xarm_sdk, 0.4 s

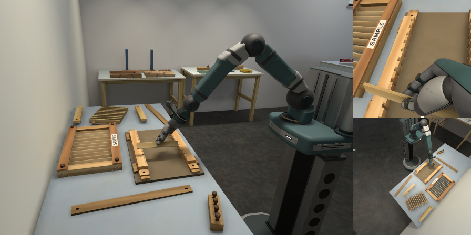R 700 -58 96, 61 51 -60, 7 -80 -60, 2, tips 14 38 125, 21 54 125, 4 55 125. Base. Camera 827 908 617, -20 -91 -37, -98 19 5
arm.set_servo_cartesian([700.0, -57.8, 95.8, -135.3, -31.8, -22.3])
arm.set_gripper_position(14)
arm.move_thumb(14.2, 38.2, 124.6)
arm.move_index(20.8, 54.3, 125.4)
arm.move_middle(3.7, 55.3, 125.5)
base.move(0.0, 0.0, 0.0)

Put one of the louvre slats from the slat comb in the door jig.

arm.set_servo_cartesian([700.0, -58.6, 95.0, -135.5, -31.9, -22.3])
arm.set_gripper_position(5)
arm.move_thumb(14.6, 50.2, 120.6)
arm.move_index(20.3, 47.0, 122.8)
arm.move_middle(4.1, 50.5, 123.3)
base.move(-36.3, -1.9, 6.4)
